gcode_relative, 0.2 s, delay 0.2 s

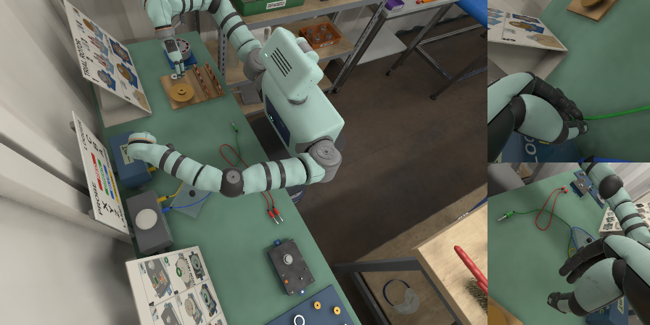R 414 -297 203, 1 0 -100, 0 100 0, 23, tips 13 22 104, 18 57 105, 3 57 105. L 605 -122 45, 0 0 -100, 0 100 0, 6, tips 16 -31 105, 18 -48 106, 3 -52 105. Base. Camera 551 390 859, -27 -35 -90, -90 43 10

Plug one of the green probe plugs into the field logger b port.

T1 G91 G1 X0.3 Y0.0 Z-0.2 A0.0 B0.0 C0.0 S23.2
T2 G91 G1 X6.9 Y0.4 Z0.1 A0.0 B0.0 C0.0 S0.0
